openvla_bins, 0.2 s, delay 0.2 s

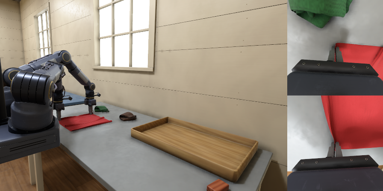R -621 172 1240, -2 99 16, 72 13 -69, 3. L -442 147 1410, -2 99 16, 72 13 -68, 3. Base. Camera 1208, 3 -99 -17

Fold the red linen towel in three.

130 125 126 128 128 128 1 130 125 126 128 128 128 3 128 128 128
